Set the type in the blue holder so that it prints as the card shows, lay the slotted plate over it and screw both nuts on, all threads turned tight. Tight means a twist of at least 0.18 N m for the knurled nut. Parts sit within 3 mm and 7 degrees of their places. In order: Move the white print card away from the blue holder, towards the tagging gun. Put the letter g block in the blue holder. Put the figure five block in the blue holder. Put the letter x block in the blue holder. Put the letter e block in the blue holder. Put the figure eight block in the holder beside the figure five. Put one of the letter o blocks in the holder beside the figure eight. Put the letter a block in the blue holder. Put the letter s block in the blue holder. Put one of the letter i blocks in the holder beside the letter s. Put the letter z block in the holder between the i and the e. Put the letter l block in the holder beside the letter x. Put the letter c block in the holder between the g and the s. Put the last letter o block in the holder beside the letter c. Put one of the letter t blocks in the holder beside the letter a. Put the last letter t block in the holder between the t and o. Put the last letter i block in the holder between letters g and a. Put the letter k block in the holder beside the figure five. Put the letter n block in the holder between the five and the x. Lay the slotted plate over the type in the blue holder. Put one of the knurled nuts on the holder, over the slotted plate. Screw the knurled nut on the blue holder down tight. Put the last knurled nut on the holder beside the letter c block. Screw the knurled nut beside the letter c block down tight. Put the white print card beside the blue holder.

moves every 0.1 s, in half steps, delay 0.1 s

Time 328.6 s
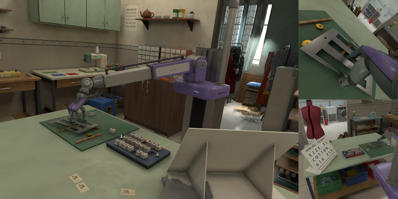C516 R403623539508600505451508413066t515507622i524588623m506588623r491531578l481532570e432566571

Rt500501500i500496500m500495500
Rt500498500i500496500
Ri500496500
Ri500496500m500499500
Rt500506499i500498500m500497500r500500499l501500500
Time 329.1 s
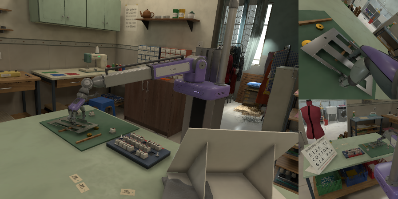C516 R403623539508600505451508413062t515508622i523583623m506587623r491531578l481532570e432566571

Rt501516498i500494500m500493499r500499496l501500497
Rt501524496i499490500m500487499l502499496
Rt501523496i499487499m500486498r500499496
Rt501523496i499484499m500488499r500499496l502500496
Ri499483499r500499496l501499496
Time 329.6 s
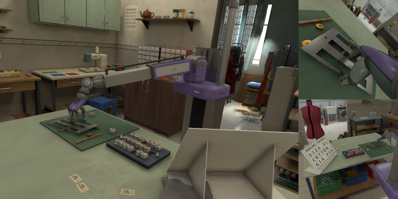C516 R403623539508600505451508413056t515513622i524584623m506584622r491530575l483531567e432566572

R501500501503500497500i499484499r500499496l501499496
R501500501507500496500r500499496l501499496
R501500501508500494500t502523495r500499496l501500496
R501500501508498494500r500499496
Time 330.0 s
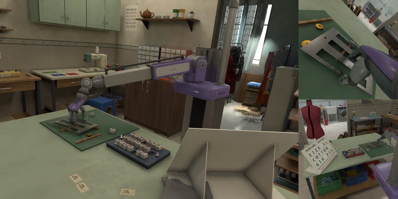C516 R403623539509599506451510413056t515512622i524583623m507584622r492529571l483530561e432565571

R501500501508498494500r500499496l500500498
R501500501511500494500
R501500501511500494500r500500497l500501499
R501500501508500494500
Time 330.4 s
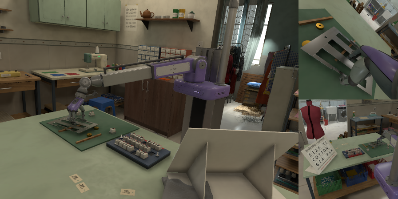C516 R403622539512599511452515414056t515512622i524583623m507584622r492528567l483530558e430564568

R501502501507500496500
R501502501r500501497
R503502503506498497500
R503502503
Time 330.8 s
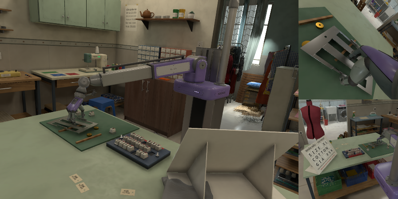C516 R403622538513598514452519414056t515512622i524583623m507584622r492528565l483531557e429563566

R503500503503500497500
R503498503
R503494503
R503490503
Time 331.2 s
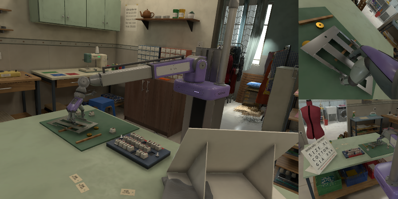C516 R403622539514598515453520414056t515512622i524583623m507583623r492529564l483531557e429563566

R501486501500500500500
R501482501497500503500
R503476503497500506500
R504472501496500507500
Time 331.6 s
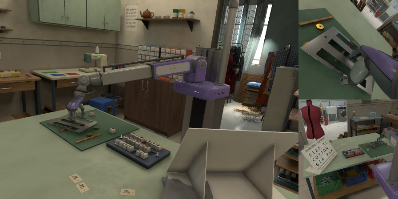C516 R403619539513598515452519414056t515512622i524583623m507583623r492529564l483531557e429561567

R504468501493500510500
R503462503490500510500
R503456503492500509500
R503454503493500507500
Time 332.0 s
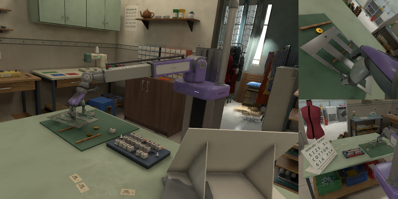C516 R403613539507599510452512413056t515512622i524583623m507583623r492529564l483531557e433557569

R501468501
hold
hold
hold
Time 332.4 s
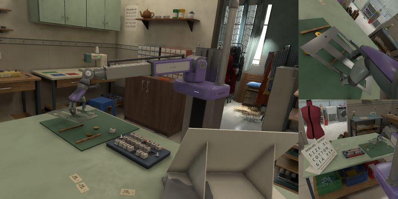C516 R403608539505600508451510413056t515512622i524583623m507583623r492529564l483531557e435552570

hold
R507480498
R517466494
R534460485499502501500
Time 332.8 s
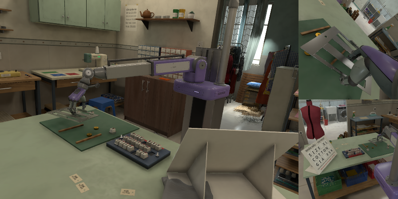C516 R404606538505600508451510413056t515512622i524583623m507583623r492529564l483531557e435552570

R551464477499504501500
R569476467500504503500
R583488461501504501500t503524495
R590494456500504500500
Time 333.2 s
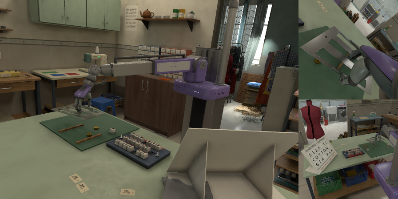C516 R415601533504600508449509414056t515512622i524583623m507583623r492529564l483531557e445546566

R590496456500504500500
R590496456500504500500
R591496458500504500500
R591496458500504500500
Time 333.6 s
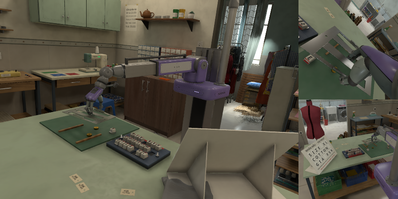C516 R434601523504600509446510416056t516512622i524583623m507583623r492529564l483531557e463546558

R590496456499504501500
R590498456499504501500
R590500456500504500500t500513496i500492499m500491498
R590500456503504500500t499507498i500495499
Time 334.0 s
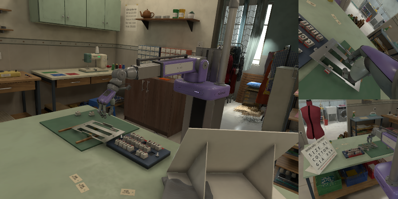C516 R453601514503600509443509418021t518535618i523568622m506573621r492529564l483531557e482545551

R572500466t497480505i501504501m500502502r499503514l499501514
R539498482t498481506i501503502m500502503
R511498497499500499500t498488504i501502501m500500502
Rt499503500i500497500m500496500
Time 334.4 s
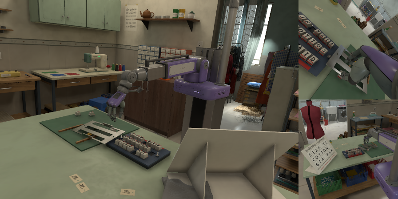C516 R465601508503599510442510419033t515522622i524569623m506571623r491531577l482532568e495545545

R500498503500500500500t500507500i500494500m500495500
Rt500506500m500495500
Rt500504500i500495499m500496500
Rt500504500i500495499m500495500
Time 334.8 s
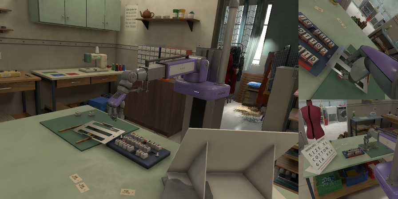C516 R465601508503599510442510419021t515528622i524563623m506565623r491532579l482532570e495545545

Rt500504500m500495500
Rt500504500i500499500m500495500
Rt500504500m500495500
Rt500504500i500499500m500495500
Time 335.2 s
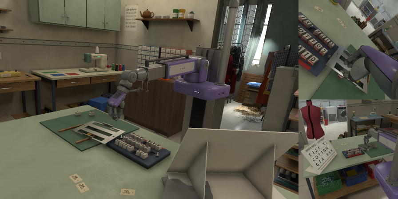C516 R465601508503599510442510419012t515533622i524560622m506559623r491532579l482532570e495545545

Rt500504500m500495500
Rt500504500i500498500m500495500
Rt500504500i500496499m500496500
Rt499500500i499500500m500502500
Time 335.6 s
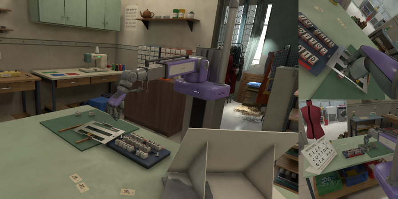C516 R465601508503599510442510419003t515537622i524558622m506553623r491532579l482532570e495545545

R489498506500500497500t500495500i500504501m500510500
R472498512504500493500t500491500i500509501m500513500
R451500519507500487500t500489500i500510501m500513500
R434500525508502483500t500489500i500513501m500512500
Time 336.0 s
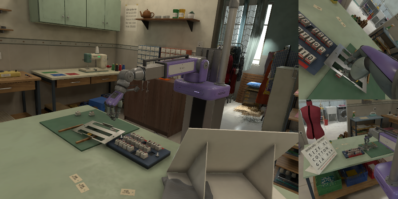C516 R461601510507599512443514419016t515532622i524563623m506563623r491532579l482532570e491545545

R430510526507502482500t500489500i500513500m500511500
R435524524508500483500t500489500i500512499m500511500
R455534518506500489500t500488500i500510499m500511500
R476532510503500494500t500488500i500510500m500511500
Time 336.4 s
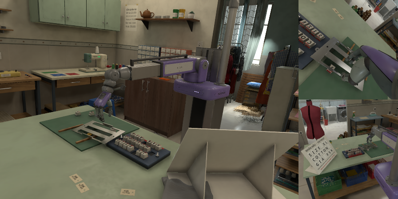C516 R448604515519597517445525421044t515519622i523578623m506577623r491532579l482532570e473546545

R492520506t500490500i500508500m500509500
R497508503i500505500
hold
hold
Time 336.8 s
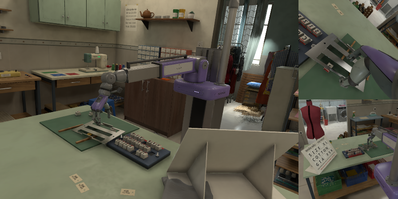C516 R446609515521596518445527421065t515508622i524588623m506587623r491532579l482532570e468550545

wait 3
R501508501
R503518503501500499500
R501528501
R500530503
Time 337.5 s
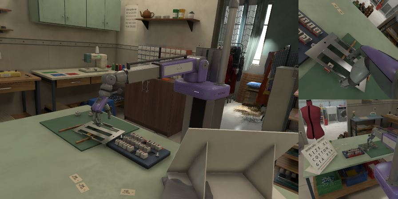C516 R446610515521596518445527421066t515507622i524588623m506588623r491532579l482532570e468552545

R500528503
R500524503
R501520501
R501514501
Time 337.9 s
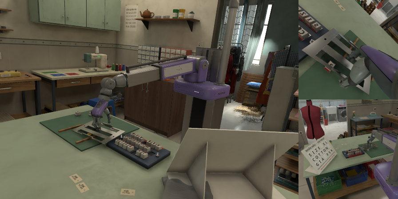C516 R446617516521596519445528421066t515507622i524588623m506588623r491532579l482532570e468557545

R501506501
R500502503
hold
Rt500503500i500499500m500497500
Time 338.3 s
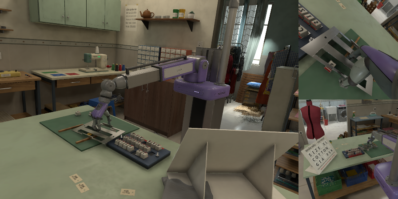C516 R446619516521596519445527421066t515507622i524588623m506588623r491532579l482532570e468559545

Rt500505500i500498500m500495500
Ri500497500m500495500
Rt500499500i500496500m500495500
Ri500496500m500499500
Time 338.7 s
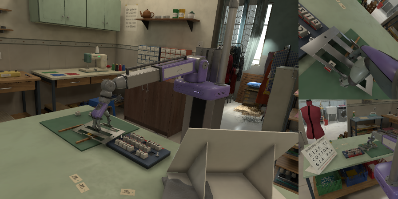C516 R446619516521596519445527421060t515510622i524585623m506584623r491532579l482532570e468559545

R500498500i500496500
Ri500501500m500499500
R501498501t501513499i500495500m500493499r500499497l501500499
Rt502526496i499489500m499486497r500499496l501499497
Rt502535492i499483499m499482495r500499496l502499496
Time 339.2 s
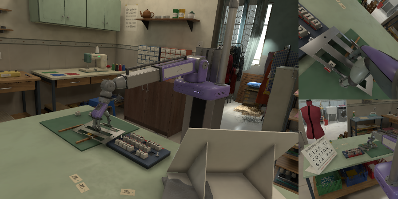C516 R446619515521596519445528421059t515509622i524583623m506583623r491532578l482532570e468559545

Rt502533492r500499496l502499496
R501494501t502533491i499482498m500481495r500499496l502500496
R501490501r500499496l501499496
R500488503r500499496l501499496
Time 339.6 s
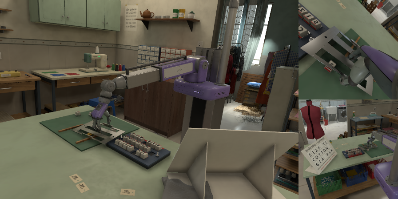C516 R446619516521596519445528421055t515512622i524582623m506582623r491530574l484531564e468559545

R500486503499500501500r500499496l500499496
R501482501496500504500t502532491i498481498r500499496
R501478501496500507500r500499496
R503474503494500509500r500499496l500501499
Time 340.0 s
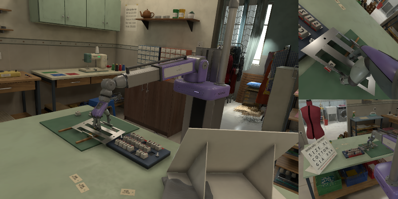C516 R446617516520596518445527421055t515512622i524583623m507582623r492529570l484530559e469557545

R503470503493500510500
R504466504490500513500r500500496l500501499
R504462504492500514500
R503456503493502513500
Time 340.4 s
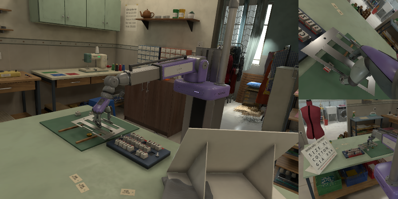C516 R447612516513598514443519420055t515512622i524582623m507581623r492528566l483531557e473553548

R501462501
R501478501497500503500
hold
hold
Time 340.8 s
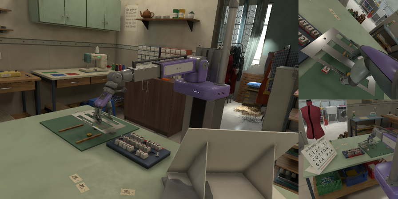C516 R447605516508599511442513420055t515512622i524582623m507581623r492528565l483531557e476549550

hold
hold
R511486497
R525474491
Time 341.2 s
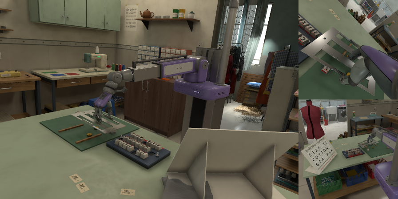C516 R447605516508599511442513420055t515512622i524582623m507581623r492528565l483531557e476549550

R544472484499502499500
R558478475
R572488466499502499500
R584494462499502496500
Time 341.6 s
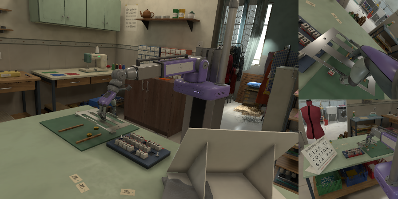C516 R455601512509599511441514420055t515512622i524582623m507581623r492528565l483531557e483545547

R590496459499504496500
R590496459499504496500
R590496459499502496500
R591496461499502496500
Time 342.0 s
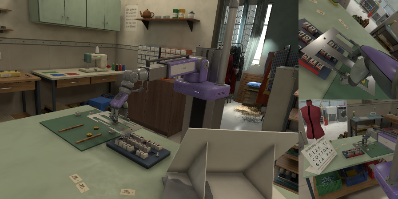C516 R473601503511599510440515422055t515512622i524582623m507581623r492528565l483531557e498545541

R590496459499504496500
R590498459499504496500
R589502461499502496500
R582508465499502496500
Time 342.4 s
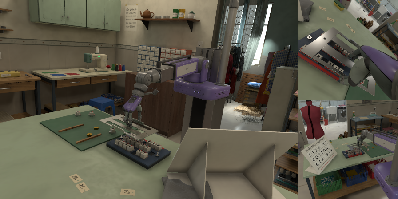C516 R492601494514599510438516423055t515512622i524582623m507581623r492528565l483531557e514545534

R565520471
R545530480497502497500
R524534490
R508530500
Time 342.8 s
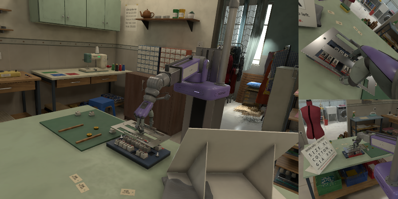C516 R506606488516598509437517424055t515512622i524582623m507581623r492528565l483531557e525548528

R500516503
hold
hold
hold
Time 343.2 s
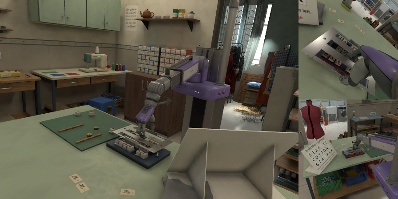C516 R507610487517598509437518424055t515512622i524582623m507581623r492528565l483531557e526552528

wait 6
R497496503
hold
hold
hold
R503504503
